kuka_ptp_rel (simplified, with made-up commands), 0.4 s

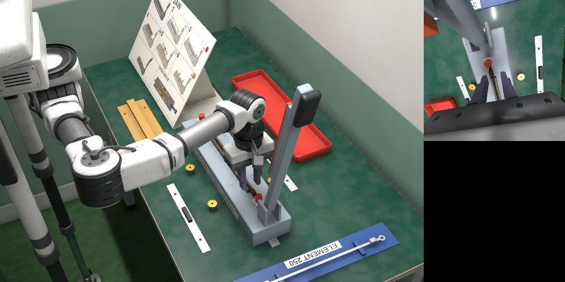R joints 84 100 -91 113 -87 87 -70, 646 -230 117, 2 -10 -99, -99 -16 0, 28. Torso joints 576. Base. Camera 359 -1028 1055, 17 71 -69, 96 -27 -3

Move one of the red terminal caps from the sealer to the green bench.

PTP_REL {A1 -0.42, A2 -0.10, A3 -0.56, A4 -3.64, A5 -0.42, A6 -0.06, A7 -3.23}
